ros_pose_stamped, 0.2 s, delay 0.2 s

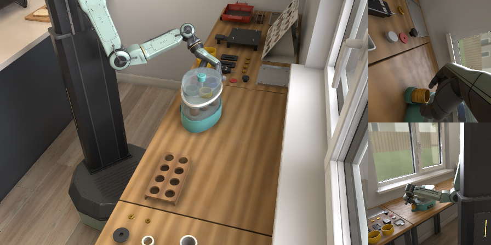R 338 423 81, 42 -40 -81, 70 72 1, 31, tips 20 22 148, 20 90 150, 8 52 89, -14 49 79. Base. Camera 1420 -423 957, -65 42 -63, 55 83 -1
pose: {position: {x: 0.3381, y: 0.4227, z: 0.0811}, orientation: {x: 0.360, y: 0.881, z: -0.109, w: 0.286}}
gripper: {position: 0.0305}
thumb: {thumb_x: 0.0196, thumb_y: 0.0216, thumb_z: 0.1485}
index: {index_x: 0.0198, index_y: 0.0905, index_z: 0.1495}
middle: {middle_x: 0.0075, middle_y: 0.0519, middle_z: 0.0888}
ring: {ring_x: -0.0137, ring_y: 0.0488, ring_z: 0.0790}
base: {forward: 0.0000, left: 0.0000, turn_left: 0.000}

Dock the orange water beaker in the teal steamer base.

pose: {position: {x: 0.3158, y: 0.4520, z: 0.1620}, orientation: {x: 0.369, y: 0.905, z: -0.074, w: 0.197}}
gripper: {position: 0.0457}
thumb: {thumb_x: 0.0195, thumb_y: 0.0119, thumb_z: 0.1485}
index: {index_x: 0.0198, index_y: 0.1003, index_z: 0.1495}
middle: {middle_x: 0.0075, middle_y: 0.0521, middle_z: 0.0892}
ring: {ring_x: -0.0138, ring_y: 0.0489, ring_z: 0.0792}
base: {forward: 0.0002, left: 0.0000, turn_left: 0.000}
